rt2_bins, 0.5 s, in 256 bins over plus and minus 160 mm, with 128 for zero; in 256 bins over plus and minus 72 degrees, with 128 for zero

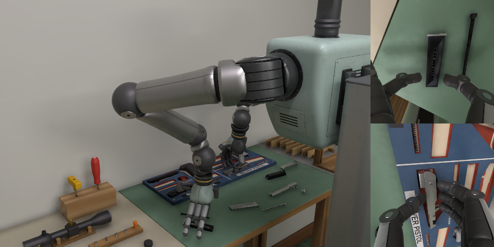R 537 -153 45, 19 0 -98, 98 4 19, 22, tips 0 -21 144, 23 18 145, 0 19 145, -23 18 145. L 310 209 23, -3 5 -100, 52 -85 -6, 34, tips 0 27 129, 23 -102 130, 0 -25 130, -23 -103 129. Base. Camera -517 913 739, 75 -58 -32, -61 -79 0

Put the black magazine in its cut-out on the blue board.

0 128 128 150 128 128 128 194 128 128 128 128 130 129 128 130 129 128 131 129 128 128 128 128 128 128 186 128 128 128 128 128 128 128 128 128 128 128 128 128 128 128
